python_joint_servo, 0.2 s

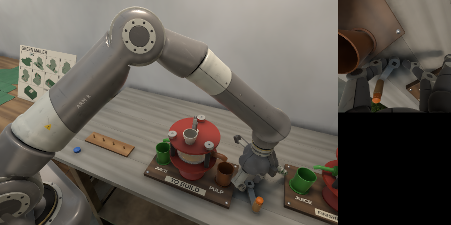R joints 14 51 -31 88 18 56 -46, 579 -356 25, 4 -2 -100, 90 -43 4, 42, tips 0 -34 176, 30 125 157, 0 32 178, -30 125 157. Torso joints 703. Base. Camera 96 -404 658, 60 51 -61, 63 -78 -3
arm.servo_j([0.238, 0.885, -0.538, 1.532, 0.310, 0.980, -0.798])
arm.gripper.move(0.042)
arm.move_thumb(0.000, -0.034, 0.176)
arm.move_index(0.030, 0.125, 0.157)
arm.move_middle(0.000, 0.032, 0.178)
arm.move_ring(-0.030, 0.125, 0.157)
torso.move(0.703)
base.move(0.000, 0.000, 0.000)

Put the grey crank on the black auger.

arm.servo_j([0.239, 0.885, -0.537, 1.533, 0.312, 0.975, -0.798])
arm.gripper.move(0.040)
arm.move_thumb(0.000, -0.032, 0.176)
arm.move_middle(0.000, 0.029, 0.178)
arm.move_ring(-0.030, 0.124, 0.157)
